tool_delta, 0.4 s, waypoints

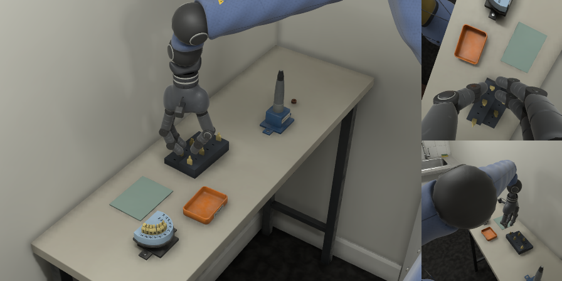R -60 1016 1279, 0 100 -7, -97 2 24, 14, tips 0 -20 177, 15 17 178, -15 18 178. Base. Camera 1126, 0 62 79, 100 0 0

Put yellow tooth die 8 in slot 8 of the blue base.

R480502531493501546501t500500500i500500500m500500500 B500500500
